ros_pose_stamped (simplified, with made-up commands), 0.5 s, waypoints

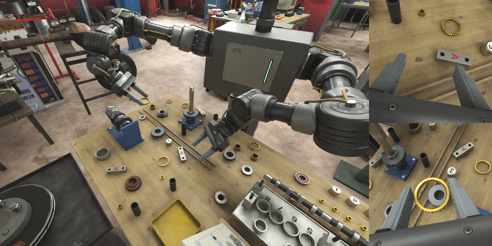R 433 -340 209, -29 69 -66, 92 39 1, 51. L 461 -42 86, 52 -48 -71, -68 -74 1, 68. Base. Camera 853 143 618, -63 -40 -67, -54 84 0
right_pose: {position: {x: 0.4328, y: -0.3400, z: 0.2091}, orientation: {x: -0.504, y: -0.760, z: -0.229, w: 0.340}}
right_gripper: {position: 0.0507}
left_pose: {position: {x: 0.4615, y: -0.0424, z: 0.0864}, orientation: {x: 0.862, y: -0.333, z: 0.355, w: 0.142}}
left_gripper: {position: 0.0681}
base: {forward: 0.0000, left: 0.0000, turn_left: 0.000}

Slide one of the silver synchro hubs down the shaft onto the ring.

right_pose: {position: {x: 0.2772, y: -0.2295, z: 0.2488}, orientation: {x: -0.245, y: -0.877, z: -0.110, w: 0.399}}
right_gripper: {position: 0.0398}
left_pose: {position: {x: 0.5456, y: 0.1002, z: 0.0638}, orientation: {x: 0.933, y: -0.083, z: 0.350, w: 0.030}}
left_gripper: {position: 0.0610}
